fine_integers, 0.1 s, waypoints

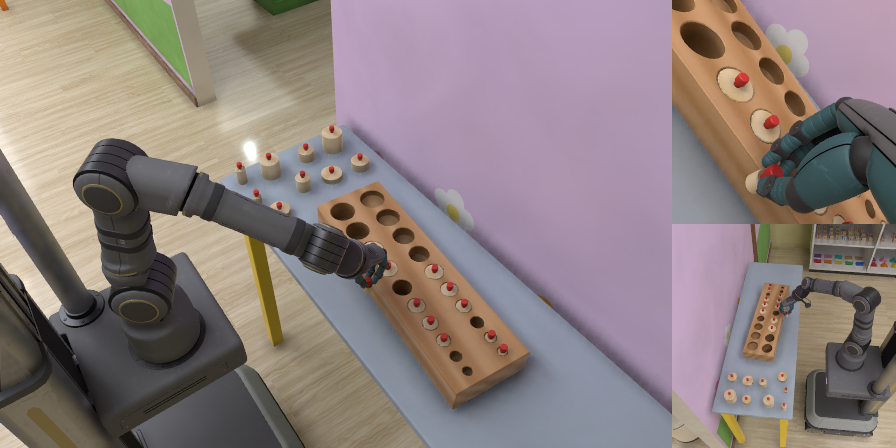R 407 -186 104, 0 1 -100, 99 13 0, 6, tips 13 30 104, 20 48 106, 6 49 105. Base. Camera 38 -693 939, 35 58 -74, 83 -55 -4
40658,-18650,10412,-20630,-23624,-73,623,1304,2962,10447,2003,4812,10578,552,4878,10519,0,0,0

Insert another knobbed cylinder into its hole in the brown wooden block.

42172,-25935,11500,-23232,-21181,10,0,1370,3507,10295,1921,4455,10469,539,4588,10410,-12,5,0
